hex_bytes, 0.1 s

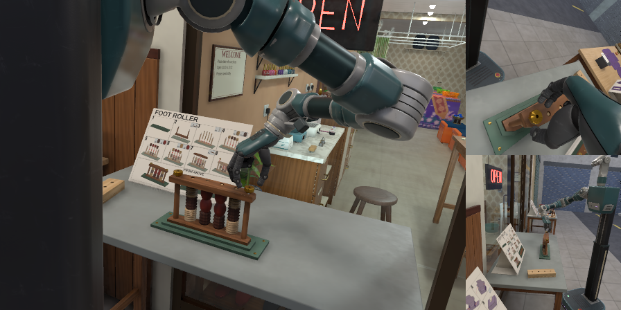R 72 314 844, 3 100 2, -98 3 -20, 41, tips 15 19 124, 24 75 126, 6 75 125, -10 41 66, -21 39 60. Base. Camera 504, 3 28 96, 100 -9 0

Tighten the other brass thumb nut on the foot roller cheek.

8008008007F97E556E919800800800800800800800800800800800800800800800800800800
